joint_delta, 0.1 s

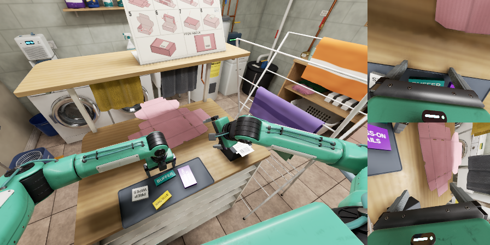R joints 38 67 -48 135 40 -66 -42, 529 -263 163, 66 20 -72, 69 20 69, 110. L joints 65 17 -88 100 61 -89 93, 504 -19 13, 7 1 -100, 17 -99 0, 110. Torso joints 688. Base. Camera 136 -24 635, 71 -20 -67, -27 -96 0

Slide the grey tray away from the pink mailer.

R500500500500501500500500 L499496494508503498503500 B500500500
